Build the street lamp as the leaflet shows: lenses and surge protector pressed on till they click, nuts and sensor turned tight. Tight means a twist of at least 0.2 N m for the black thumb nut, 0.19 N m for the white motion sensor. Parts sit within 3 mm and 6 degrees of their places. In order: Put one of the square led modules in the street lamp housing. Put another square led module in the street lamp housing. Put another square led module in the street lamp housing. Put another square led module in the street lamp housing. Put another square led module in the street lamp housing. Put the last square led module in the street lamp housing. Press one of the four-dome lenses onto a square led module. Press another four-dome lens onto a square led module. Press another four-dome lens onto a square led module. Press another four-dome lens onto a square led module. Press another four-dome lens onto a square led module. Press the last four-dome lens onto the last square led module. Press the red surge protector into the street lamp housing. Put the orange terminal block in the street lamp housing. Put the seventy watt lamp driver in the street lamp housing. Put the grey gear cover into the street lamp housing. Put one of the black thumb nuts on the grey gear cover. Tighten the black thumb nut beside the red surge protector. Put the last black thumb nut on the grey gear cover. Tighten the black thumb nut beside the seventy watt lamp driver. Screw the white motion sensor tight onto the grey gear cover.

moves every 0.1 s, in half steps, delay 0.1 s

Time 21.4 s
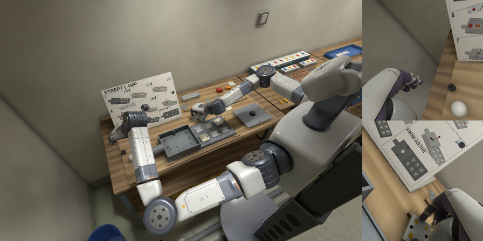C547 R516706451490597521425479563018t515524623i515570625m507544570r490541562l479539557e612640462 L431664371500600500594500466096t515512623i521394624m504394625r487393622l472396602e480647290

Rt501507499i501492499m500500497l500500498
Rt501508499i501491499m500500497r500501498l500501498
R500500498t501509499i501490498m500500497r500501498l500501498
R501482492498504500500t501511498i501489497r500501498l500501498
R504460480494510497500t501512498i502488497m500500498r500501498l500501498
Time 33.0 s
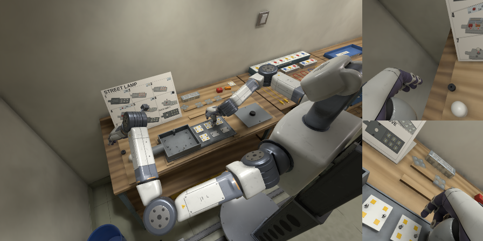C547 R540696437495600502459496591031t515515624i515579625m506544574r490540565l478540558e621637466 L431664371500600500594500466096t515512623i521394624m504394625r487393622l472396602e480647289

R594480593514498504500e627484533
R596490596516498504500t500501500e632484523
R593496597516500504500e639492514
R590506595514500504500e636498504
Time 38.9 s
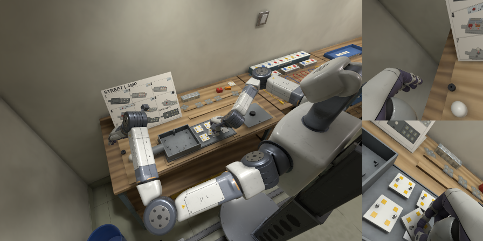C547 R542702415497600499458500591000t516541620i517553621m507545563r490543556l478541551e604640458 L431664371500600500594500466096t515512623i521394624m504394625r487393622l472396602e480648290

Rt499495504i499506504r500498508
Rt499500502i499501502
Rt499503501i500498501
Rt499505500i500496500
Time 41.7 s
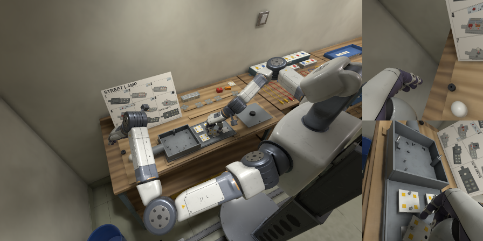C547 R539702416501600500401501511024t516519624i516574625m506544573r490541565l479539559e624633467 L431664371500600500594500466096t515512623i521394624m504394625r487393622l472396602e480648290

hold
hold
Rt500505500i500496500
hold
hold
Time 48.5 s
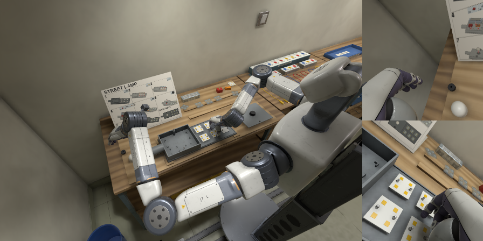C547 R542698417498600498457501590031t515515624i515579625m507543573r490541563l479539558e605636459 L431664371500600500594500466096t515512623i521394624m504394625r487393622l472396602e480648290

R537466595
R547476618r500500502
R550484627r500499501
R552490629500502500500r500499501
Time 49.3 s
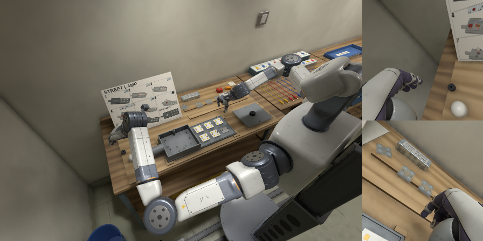C547 R560692463499600498458501591031t515515624i515578625m507543575r490540566l479539560e648629471 L431664371500600500594500466096t515512623i521394624m504394625r487393622l472396602e480648290

R549500630
R550502629
R550504629
R552506629502502498500
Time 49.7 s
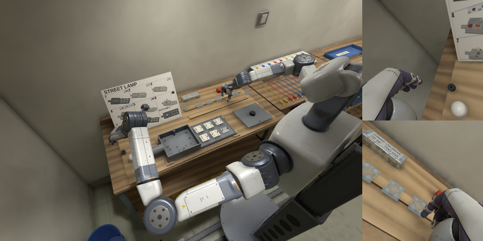C547 R570692489499600498459501591031t515515624i515578625m507543575r490540566l479539560e663630470 L431664371500600500594500466096t515512623i521394624m504394625r487393622l472396602e480648290

R550506627
R550506627
R550508629
R550508629500502500500e504500498
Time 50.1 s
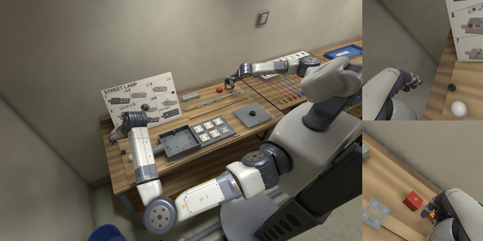C547 R580694514500600499459501591031t515515624i515578625m507543575r490540566l479539560e669632469 L431664371500600500594500466096t515512623i521394624m504394625r487393622l472396602e480648290

R550510629
R548510626502502500500
R545512616
R537514595
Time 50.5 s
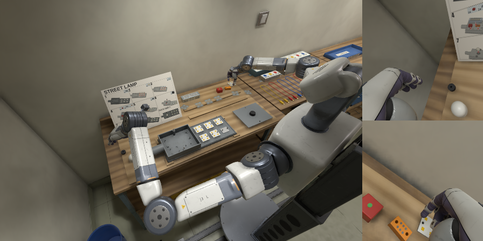C547 R589696538500600498461501592031t515515624i515578625m507543575r490540566l479539560e667633469 L431664371500600500594500466096t515512623i521394624m504394625r487393622l472396602e480648290

R526512567
R512508536
hold
R500500500
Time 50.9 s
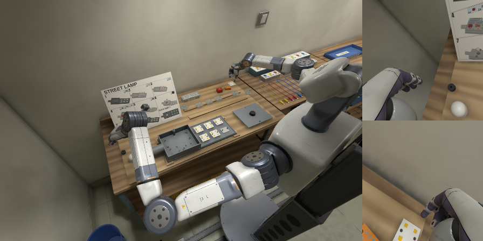C547 R593698548500600499461501592031t515515624i515578625m507543575r490540566l479539560e663636470 L431664371500600500594500466096t515512623i521394624m504394625r487393622l472396602e480648290

hold
hold
R498522498502500498500e496500500 Le503488492
R498542496
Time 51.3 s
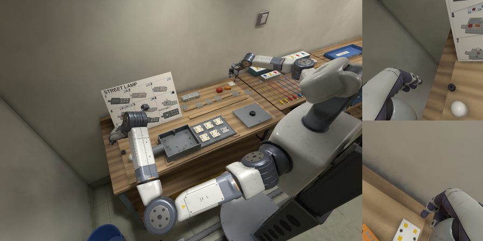C547 R593699547500600500461501592031t515515624i515578625m507543575r490540566l479539560e663636470 L431664371500600500594500466096t515512623i521394624m504394625r487393622l472396602e480648290

R496554496502500500500
R500550498
R500530500
hold
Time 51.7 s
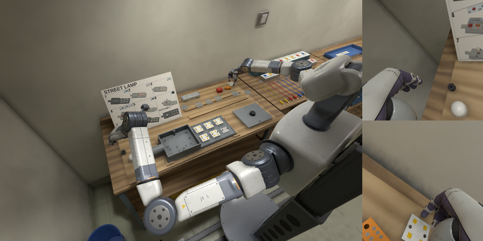C547 R593708547500600500461500592031t515515624i515578625m507543575r490540566l479539560e662639470 L431664371500600500594500466096t515512623i521394624m504394625r487393622l472396602e480647289

hold
hold
Rt500505500i500495500
hold
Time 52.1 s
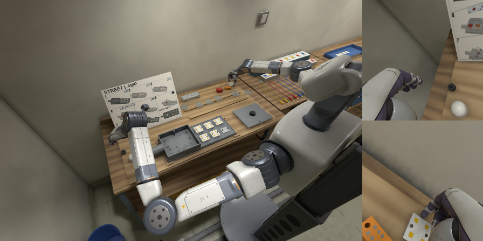C547 R593708547500600500461500592030t515516624i515577625m507543575r490540566l479539560e662639470 L431664371500600500594500466096t515512623i521394624m504394625r487393622l472396602e480647289

Rt500505500
Rt500504500i500496500
Rt500502500i500497500
Rt500507499i501492499m500500498r500500498l500500499
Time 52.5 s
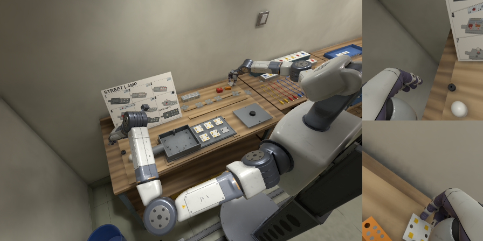C547 R593708547500600500461500592023t515520624i515572625m507543575r490540566l479539560e662639470 L431664371500600500594500466096t515512623i521394624m504394625r487393622l472396602e480647290

Rt500509499i501491499m500500497r500500497l501500497
Rt500510498i501491498m500500497
Rt501509498i501491498m500500497r500500497
Rt501510498i501490498m500500497r500500497l500501498
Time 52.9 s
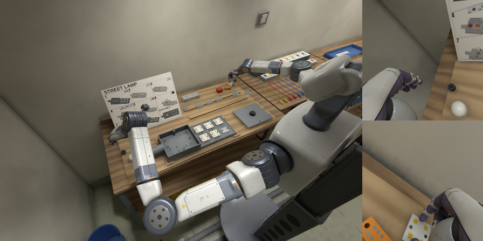C547 R593707547500600500461500592018t515524624i516569625m507543571r490540563l479539557e662639470 L431664371500600500594500466096t515512623i521394624m504394625r487393622l472396602e480647290

Rt501511498i501489498m500500497l500501498
R498498498t501512497i501488497m500500497r500501497l500501498
R497480494t501513497i501487497m500500497l500501498
R494456481t501515497i502485496m500500497r500501498l500501498
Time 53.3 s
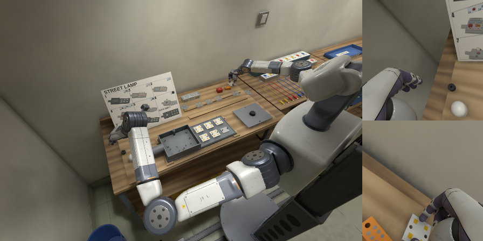C547 R593707546500600500461500592018t515524624i515569625m507544567r490541560l479540554e663638470 L431664371500600500594500466096t515512623i521394624m504394625r487393622l472396602e480647289

R486438448
R476438411t501517496i502484495m500501498r500501498l500501498
R467450383
R464464373
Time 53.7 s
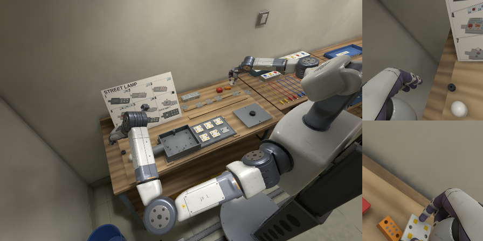C547 R588695532500600501461499592018t515524624i515569625m507544565r490542557l478541552e670632469 L431664371500600500594500466096t515512623i521394624m504394625r487393622l472396602e480647290

R463478367m500501498r499501499
R461486365498498502500e508486497
R461490363
R461494363
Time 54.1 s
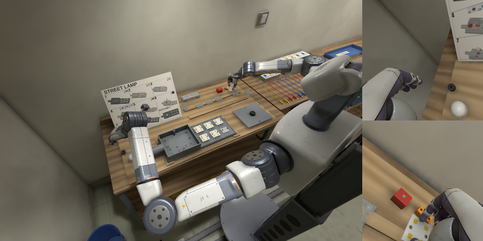C547 R581692505499600501460499592018t515524624i515569625m507545563r490543557l478542552e673630468 L431664371500600500594500466096t515512623i521394624m504394625r487393622l472396602e480647290

R461498363
R459500362
R461502365498498500500
R461506363
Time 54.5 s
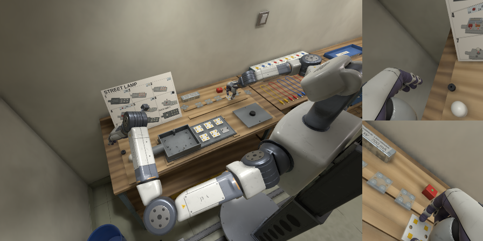C547 R574691479499600501460499592018t515524624i515569625m507545563r490543557l478542552e666630469 L431664371500600500594500466096t515512623i521394624m504394625r487393622l472396602e480647290

R461508363498498502500e422496511
R461510365
R461510365
R461514365
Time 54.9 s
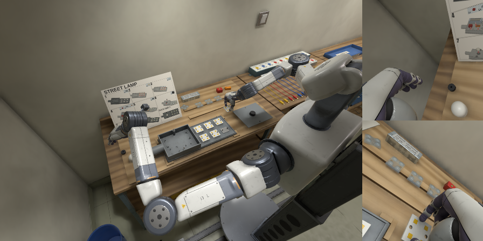C547 R566693452498600500459499591018t515524624i515569625m507545563r490543557l478542552e648630471 L431664371500600500594500466096t515512623i521394624m504394625r487393622l472396602e481646289

R461514367
R464516375
R471516398
R480514427
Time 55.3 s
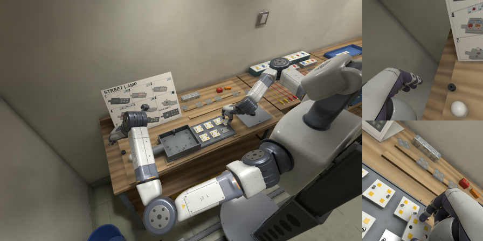C547 R559696428498600500459499591018t515524624i515569625m507545563r490543557l478542552e624634467 L431664371500600500594500466096t515512623i521394624m504394625r487393622l472396602e481646289

R490510463
hold
R500500500
R500500500
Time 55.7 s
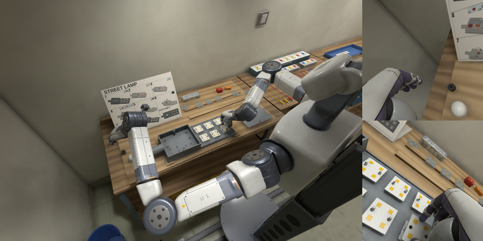C547 R558697423498600500459499591018t515524624i515569625m507545563r490543557l478542552e619636465 L431664371500600500594500466096t515512623i521394624m504394625r487393622l472396602e481646289

hold
R498502500500498502500
R498504500498496504500
R498508500
R500514500
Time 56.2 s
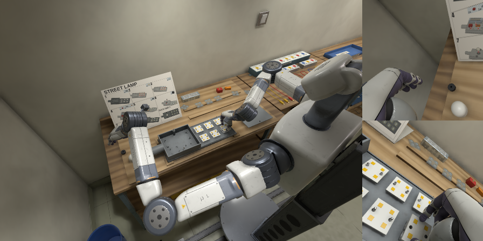C547 R558698423497600499457500591018t515524624i515569625m507545563r490543557l478542552e620636466 L431664371500600500594500466096t515512623i521394624m504394625r487393622l472396602e481646289

R500516498
R500516498
R500514500
R500512500
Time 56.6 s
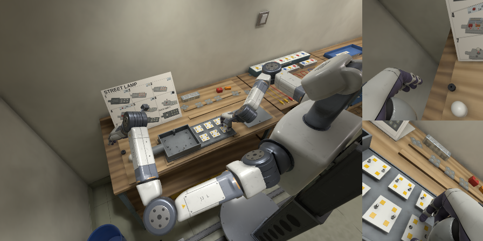C547 R558701423497600499457500590018t515524624i515569625m507545563r490543557l478542552e620638466 L431664371500600500594500466096t515512623i521394624m504394625r487393622l472396602e481646289

R500508500
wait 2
Rt501514496i502486496m500499501
R500500500t501505499i501495499m500499505r500498502l500500501
R500498500t500495500i500505500m500497508r500498507l501498506
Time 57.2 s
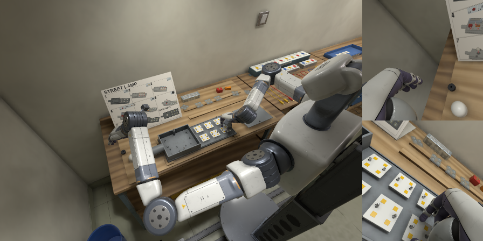C547 R558702423497600498457500590018t515524624i515569625m507544564r490542557l478542552e620638466 L431664371500600500594500466096t515512623i521394624m504394625r487393622l472396602e481646289

R500494502t500492500i500509500m500500507r500499505l501498507
R497478508t500490500i500510500m499500506r500500503
R492462521t500494500i500506500m499501504r500500502l500499503
R474456549t500498500
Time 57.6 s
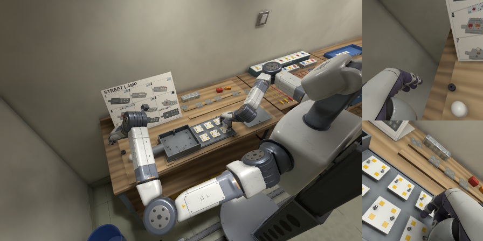C547 R557698424496600499457500590031t515515624i515579625m506544573r490541563l479539558e621636466 L431664371500600500594500466096t515512623i521394624m504394625r487393622l472396602e481646289

R457462580r500500502
R444474604500502498500r500500502
R438484616
R436494617502500498500
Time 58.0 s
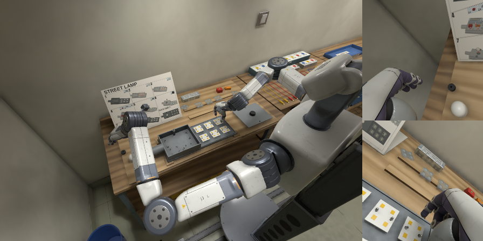C547 R547692443498600499458500591031t515515624i515579625m506544574r490540565l478539559e626631468 L431664371500600500594500466096t515512623i521394624m504394625r487393622l472396602e481646289

R436502615502500498500r500500501
R436508617
R434512617502502498500
R437516614
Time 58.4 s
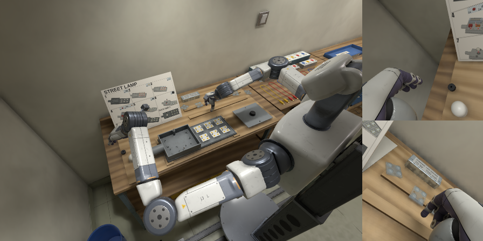C547 R535693466500600499459501591031t515515624i515579625m506544574r490540566l478539559e625631467 L431664371500600500594500466096t515512623i521394624m504394625r487393622l472396602e481646289

R440520604
R452520583502500500500
R467518559
R482514530
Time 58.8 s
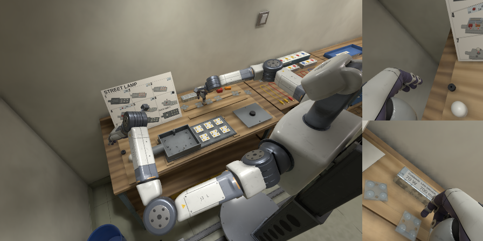C547 R525697483500600500459500591031t515515624i515579625m506544574r490540566l478539559e618634465 L431664371500600500594500466096t515512623i521394624m504394625r487393622l472396602e481646289

hold
hold
R500500498500500500500
hold
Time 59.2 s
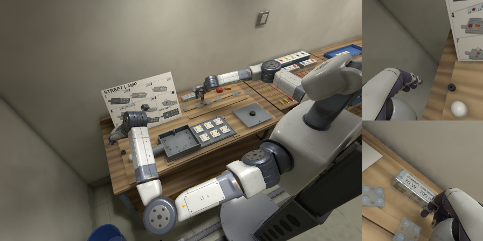C547 R524698484500600500459500591031t515515624i515579625m506544574r490540566l478539559e617635465 L431664371500600500594500466096t515512623i521394624m504394625r487393622l472396602e481646289

hold
R498516498
R496534498500498500500
R498542498
R500538500
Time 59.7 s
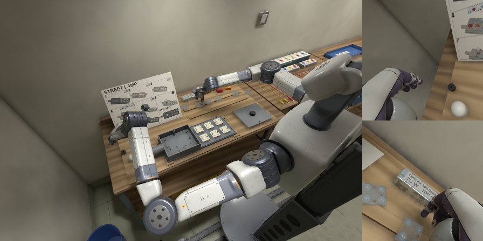C547 R524701484500600500458500591031t515515624i515579625m506544574r490540566l478539559e616637464 L431664371500600500594500466096t515512623i521394624m504394625r487393622l472396602e481646289

R500524500
hold
hold
hold
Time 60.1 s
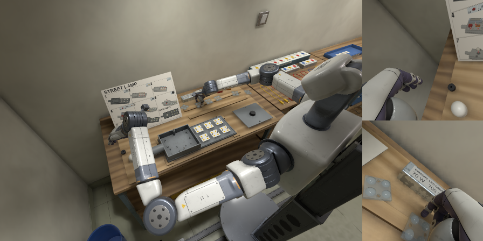C547 R524705484500600500458500591031t515515624i515579625m506544574r490540566l478539559e616639464 L431664371500600500594500466096t515512623i521394624m504394625r487393622l472396602e481646289

Rt500505500i500496500
hold
Ri500495500
Rt500504500i500496500
Rt500504500i500496500
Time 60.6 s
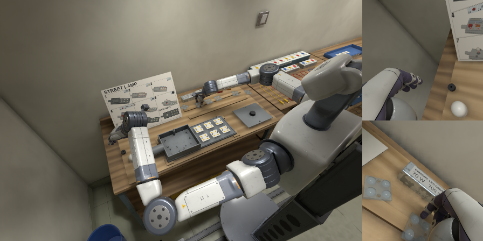C547 R524705484500600500458500591024t515520624i515575625m506544574r490540566l478539559e616639464 L431664371500600500594500466096t515512623i521394624m504394625r487393622l472396602e481646289

Rt500499500i499500500
Rt500507499i500493499r500500499l501500499
Rt501509499i501491499m501500497r500500497l501501498
Rl501500497
Rt501508499i501492499m500500497r500500497
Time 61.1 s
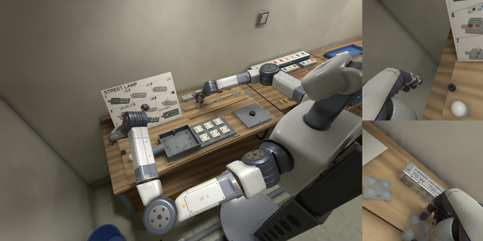C547 R524705484500600500458500591018t515524624i516570625m506544572r490540564l479539558e616638464 L431664371500600500594500466096t515512623i521394624m504394625r487393622l472396602e481646289

Rt500508498i500491498m500500497r500500497l500500498
Rt501509498i501490498m500500497l500501498
Rt501510497i501489497m500500497r500500497l500501498
R500500498t501512497i502488497m500500497r500501497l500501498
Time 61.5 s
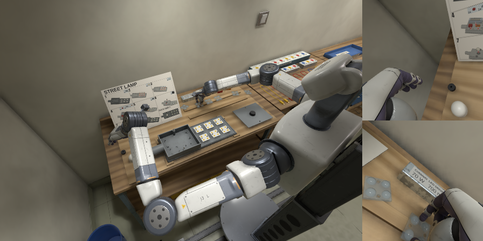C547 R524705484500600500458500591017t515524624i515570625m506544568r490540561l479540555e616638464 L431664371500600500594500466096t515512623i521394624m504394625r487393622l472396602e481646289

R501488492t501513497i502487497m500500497l500501498
R502474480t501514497i502486497r500501498l500501498
R502464450500500502500t501515496i501485496m500501498r500501498l500501498
R503464420
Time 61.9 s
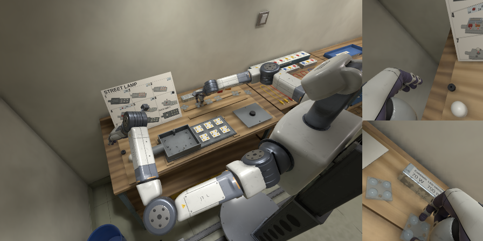C547 R524701480500600500458500591017t516525624i516570625m506544565r490541558l478541552e617636464 L431664371500600500594500466096t515512623i521394624m504394625r487393622l472396602e481646289

R504468396500500502500
R505472384500500502500m500500499r500501499
R506476376498500502500
R506482374498500502500
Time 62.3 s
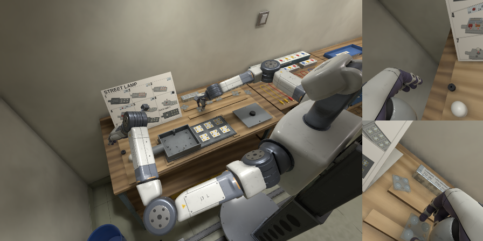C547 R525696458498600500458499591018t516524624i515570625m506545564r490542557l478541552e614633463 L431664371500600500594500466096t515512623i521394624m504394625r487393622l472396602e481646289

R504484374498498502500
R504488376498498502500
R504492376498500504500
R506496376
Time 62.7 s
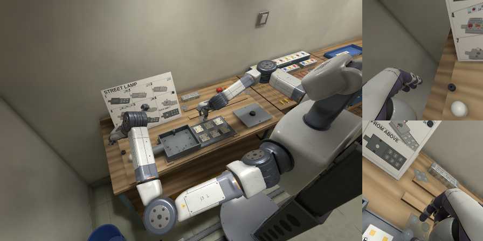C547 R526693433496600499458499591018t516524624i515570625m506545563r490543557l478541552e606632459 L431664371500600500594500466096t515512623i521394624m504394625r487393622l472396602e481646289

R506504382498500502500
R505510390
R502520416
R500524446
